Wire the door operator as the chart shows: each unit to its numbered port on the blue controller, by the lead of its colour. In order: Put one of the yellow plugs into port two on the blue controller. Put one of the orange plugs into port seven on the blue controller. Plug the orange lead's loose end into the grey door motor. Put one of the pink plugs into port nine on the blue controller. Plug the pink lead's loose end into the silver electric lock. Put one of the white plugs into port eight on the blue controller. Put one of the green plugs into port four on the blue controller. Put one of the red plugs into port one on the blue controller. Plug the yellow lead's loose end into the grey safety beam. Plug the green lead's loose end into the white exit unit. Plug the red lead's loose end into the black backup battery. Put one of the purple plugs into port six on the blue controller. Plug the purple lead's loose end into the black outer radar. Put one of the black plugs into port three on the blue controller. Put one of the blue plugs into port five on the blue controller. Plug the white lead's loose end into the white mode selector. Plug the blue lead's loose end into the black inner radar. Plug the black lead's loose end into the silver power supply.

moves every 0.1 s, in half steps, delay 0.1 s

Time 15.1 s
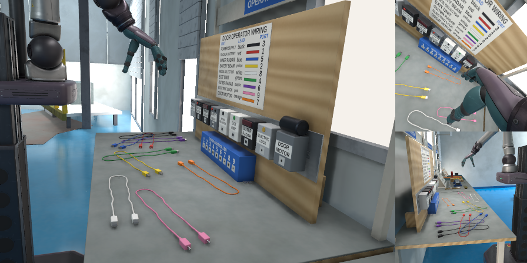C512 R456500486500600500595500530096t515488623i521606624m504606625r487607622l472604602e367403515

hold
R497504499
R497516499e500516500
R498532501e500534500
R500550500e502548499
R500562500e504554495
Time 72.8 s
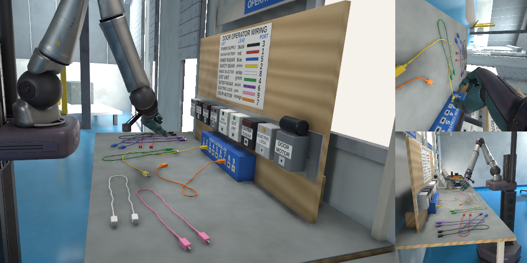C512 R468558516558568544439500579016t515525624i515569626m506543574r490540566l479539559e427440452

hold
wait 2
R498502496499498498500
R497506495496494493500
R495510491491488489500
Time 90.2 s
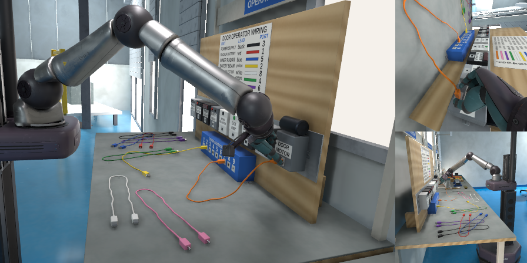C512 R555554440571568520472500596017t515525625i516569625m507543572r490540562l478539556e456472431

R411468455500538500500m500500502r500500502l500500502
R391478444500554500500r500500502l501500502
R381492438500562500500r500500502
R377508435500566500500r500500502
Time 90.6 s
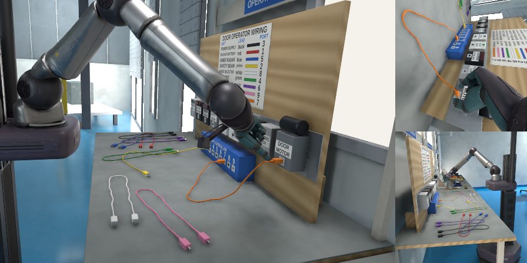C512 R541550432574567504494500600016t515525624i515568625m507543574r490540565l479539559e443455432

R379522434501568502500
R382534435501568502500
R385546436499568503500
R389556436499568503500
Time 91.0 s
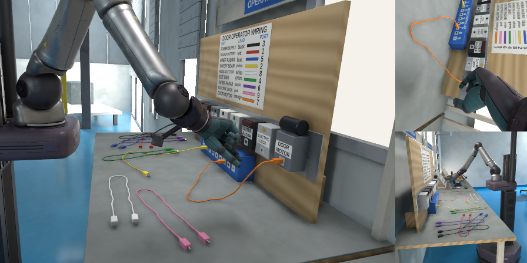C512 R521554420570568477532499595016t515525624i515568625m507543574r490540566l479539559e431446432

R393566438499568503500
R401572441500568500500
R407578444498566501500
R419578449498560501500
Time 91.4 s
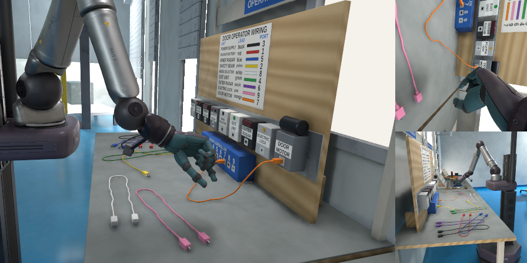C512 R504565409556568452566499575016t515525624i515568625m507543574r490540566l479539559e432447431

R433574457498548501500
R453558469498534501500
R474534482
R489514492
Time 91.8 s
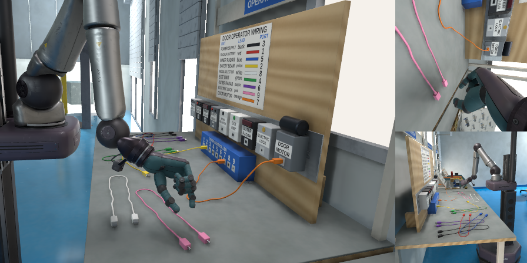C512 R493576402541568439583500556016t515525624i515568625m507543574r490540566l479539559e439453430

hold
hold
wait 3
R501500502
hold
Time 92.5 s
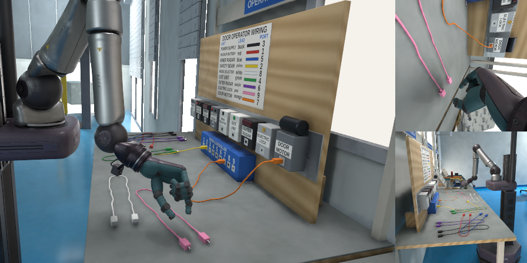C512 R492577401539568438584501554016t515525624i515568625m507543574r490540566l479539559e440453430

hold
hold
hold
R505526488500502500500e516526480
R512554475500504500500
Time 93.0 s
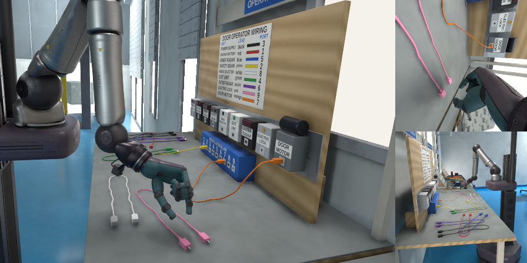C512 R492578401539568438584501554016t515525624i515568625m507543574r490540566l479539559e440454430

R513570470
R513566474
R507550484500502500500
R502536492
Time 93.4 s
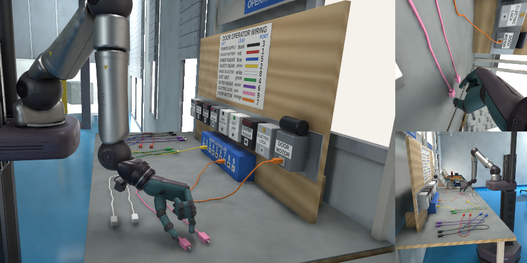C512 R495589397538568438585501553016t515525624i515568625m507543574r490540566l479539559e447464424

R498520496
hold
hold
hold
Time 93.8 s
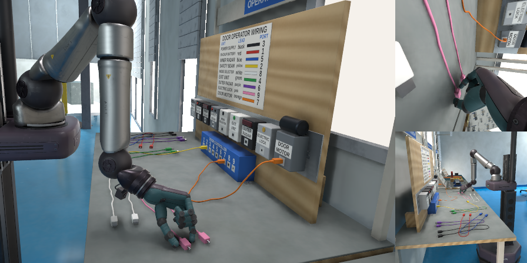C512 R495592396538568437585501552016t515525624i515568625m507543574r490540566l479539559e449467423

Rt500505500i501495500
hold
Rt500505500i500495500
Rt500504500i500495500
Rt500504500i500495500
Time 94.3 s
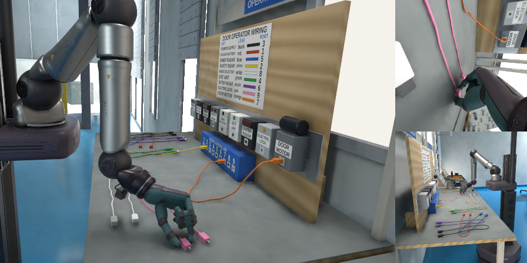C512 R495592396538568437585501552007t515531624i515562626m507543574r490540566l479539559e449467423

Rt500504500i501494500
Rt500501500i500498500
Rt500507497i501492497m500500499r500500499
Rt501514495i502486494m500500497r500500497l500500498
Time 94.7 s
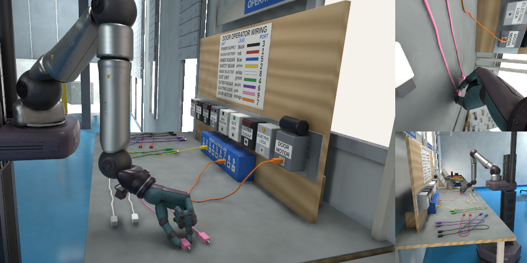C512 R495592396538568438585501552004t515532625i516560626m507543574r490540566l479539559e449467423

Rt502518493i503483493l501500497
Rt502517494m500500497r500500497
Ri503485494m500500497r500500497l501501497
Rm500500497r500500497
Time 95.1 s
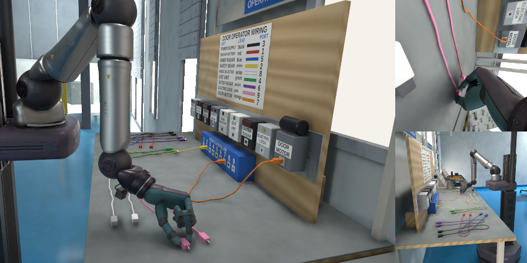C512 R495592396538568437585501552003t515533624i516559625m507543571r490540562l479539556e449467423

Rm500500497r500500497l500500498
Ri502484494m500500497r500500497l500500498
hold
Rm500500497r500501498l500501498
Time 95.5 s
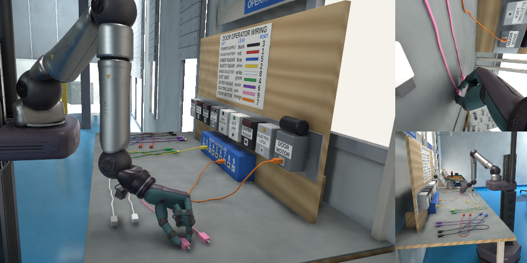C512 R495592396538568437585501552003t515534624i516559625m507544567r490540559l479540553e449467423

R501488511499498498500
R504466528499494498500t502516495m500500497r500501498
R510448556500482500500
R516442587500470500500m500501498r499501499l500501499
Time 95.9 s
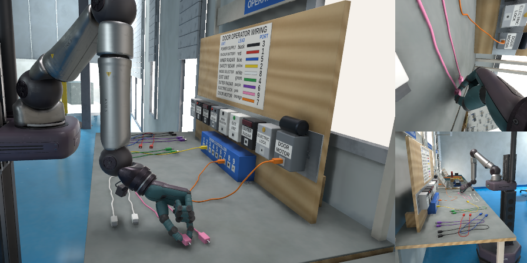C512 R496588400540568439583500555003t515534624i516559625m507544564r490541557l479540552e447463426

R521448612500458500500
R525456628500450500500
R527462636500448500500r500502499
R529468639502446499500e486474528
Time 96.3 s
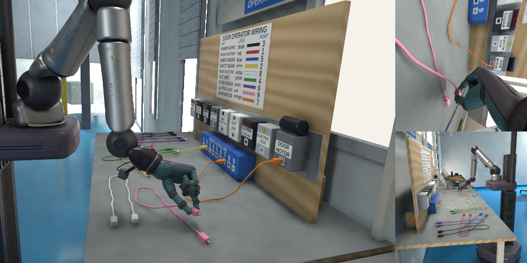C512 R501580420554568451566501575003t515534624i516559625m507545563r490542556l478541551e444456433

R530474641502446499500e489480526
R533478642502446499500e495486523
R533480642501446502500
R535482643501446502500
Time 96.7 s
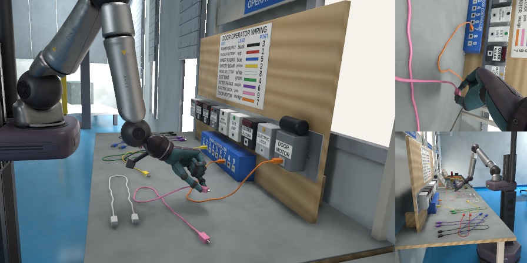C512 R507576445567568470541500591003t515534624i516559625m507545563r490543556l478541551e443453437

R536484640500446500500
R538486639502446499500
R538490639502446499500
R541492640502446499500
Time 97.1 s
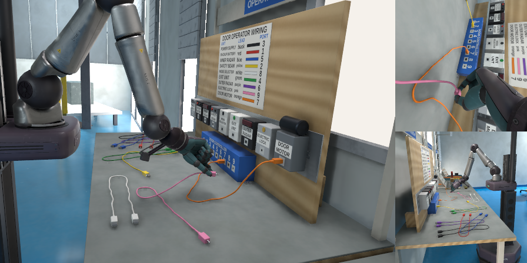C512 R514574469573568492511500599003t515534624i516559625m507545563r490543556l478541551e445454442

R543496636500446500500
R548498631500448500500
R549504617500454500500
R551508595500464500500
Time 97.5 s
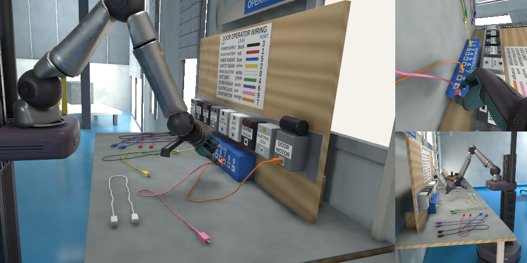C512 R522574492572568514481501598003t515534624i516559625m507545563r490543556l478541551e451459448

R539510567500474500500
R525506537
hold
hold
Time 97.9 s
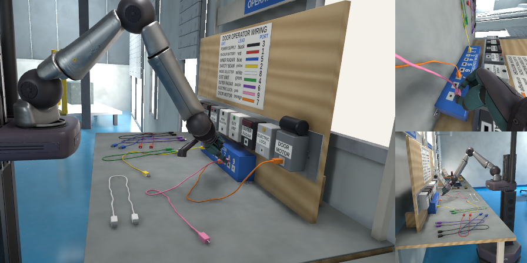C512 R527576501570569521470501595003t515534624i516559625m507545563r490543556l478541551e455464451

hold
hold
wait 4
R499518498
R500538500501500502500
